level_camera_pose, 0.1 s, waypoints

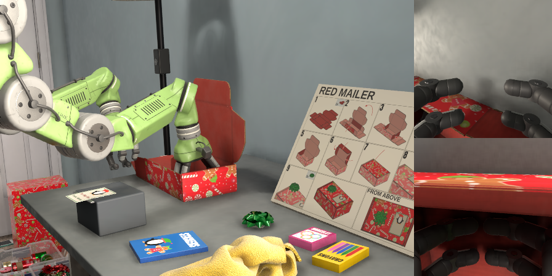R -37 409 1407, 13 99 11, -85 17 -50, 4, tips 18 -12 130, 18 8 128, -18 9 129, -18 -12 130. L -237 355 1501, 26 85 -46, -43 53 73, 40, tips 19 28 131, 18 -28 131, -18 -27 131, -18 28 131. Base. Camera 1169, -1 19 98, 100 5 0
R491602602513599511415517450004t500500500i500500500m500500500r500500500 L441589625526585454457553573040t500500500i500500500m500500500r500500500 B500500500

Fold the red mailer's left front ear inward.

R490607601513598512415517451014i500511509m500508505r500501500 L441589625526585454457553573041t499500500m500500499
